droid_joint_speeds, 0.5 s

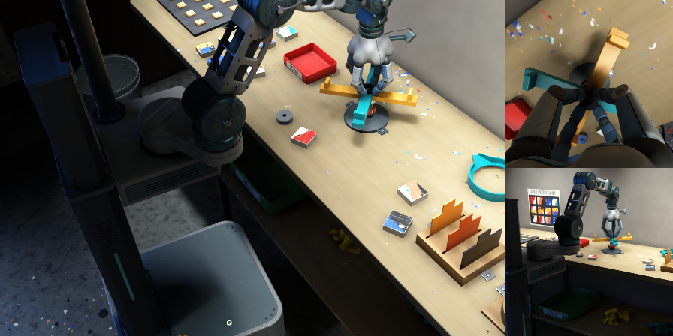R joints 58 -66 28 88 0 64 162, 574 -82 933, 1 0 -100, -90 -44 -1, 26, tips 0 -21 159, 23 0 159, 0 23 159, -23 0 159. Torso joints 559. Base. Camera -104 -1188 1961, 21 67 -71, 92 -38 -9

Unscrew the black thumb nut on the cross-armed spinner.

[0.10, -0.11, 0.06, -0.09, -0.02, 0.03, -1.81, 0.95, 0.000, 0.043, -0.025, -0.062, 0.000, -0.042, 0.000, -0.061, -0.044, 0.061, 0.000, -0.042, 0.001, 0.000, 0.000, 0.000]
